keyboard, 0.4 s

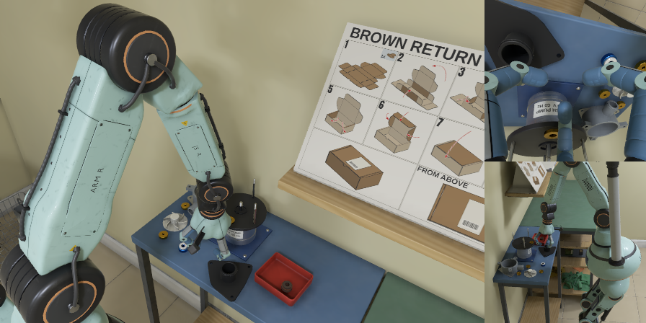R -56 750 656, -6 98 17, -62 -17 77, 42, tips 0 -29 133, 25 14 133, -25 14 132. Base. Camera 834, 2 59 80, 100 -4 0

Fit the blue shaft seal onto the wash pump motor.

> a45 f20 w34 k5 q12 l3
